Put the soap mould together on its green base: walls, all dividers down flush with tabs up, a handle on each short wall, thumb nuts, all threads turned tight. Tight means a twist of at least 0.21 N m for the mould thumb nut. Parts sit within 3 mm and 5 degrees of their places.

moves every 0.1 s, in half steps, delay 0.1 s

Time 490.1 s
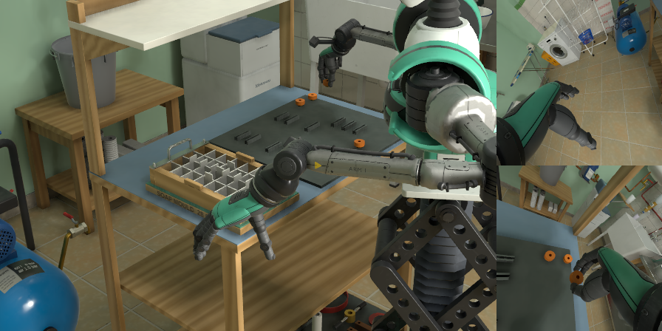C527 R554729833502600501466500594022t515529624i524566625m506566625r490543556l478542551e614672744 L485686535499600500598501478096t515512623i521394624m504394625r487393622l472396602e589633502

R466488418499462501500
R464486414500460500500
R464488414500460500500
R464486414499458501500
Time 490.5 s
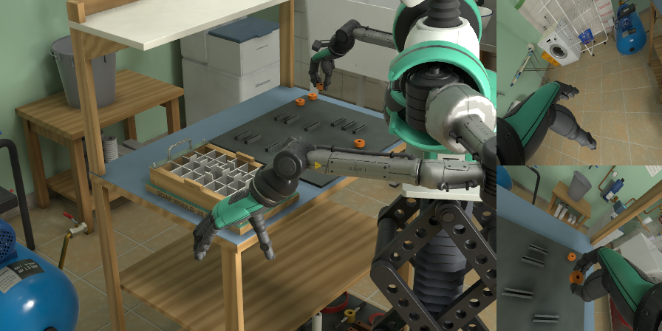C527 R547726817502600501443500582022t515528624i524566625m506566625r490543556l478542551e623673740 L485686535499600500598501478096t515512623i521394624m504394625r487393622l472396602e589633502

R464488414497458500500
R464486414497458500500e521496493
R463488412499460501500e517494494
R463488412499460501500
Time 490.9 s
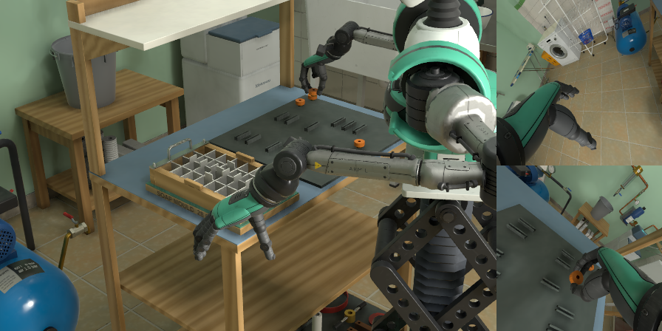C527 R540723800502600501422501563022t515528624i524566625m506566625r490543556l478542551e628674737 L485686535499600500598501478096t515512623i521394624m504394625r487393622l472396602e589633502

R463488412499458501500
R464490414499458499500
R464490414499460499500
R463488415499460501500
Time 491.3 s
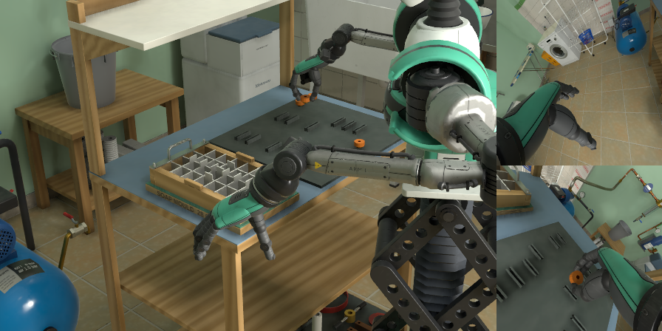C527 R533721782501600502407501538022t515528624i524566625m506566625r490543556l478542551e630673737 L485686535499600500598501478096t515512623i521394624m504394625r487393622l472396602e589633502

R464490414499458501500
R464490414499458501500
R464492414499460499500e483484520
R463492415499460499500e477482523
